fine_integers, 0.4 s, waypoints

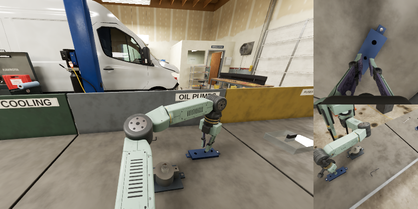R 643 -356 60, -1 1 -100, 90 44 0, 17. Base. Camera 247 -17 465, 92 -16 -35, -17 -98 0
64326,-35626,5968,-16521,-26598,-35,1659,0,0,0

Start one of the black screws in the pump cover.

64493,-36257,3410,-16382,-26790,23,1659,-9,-2,0
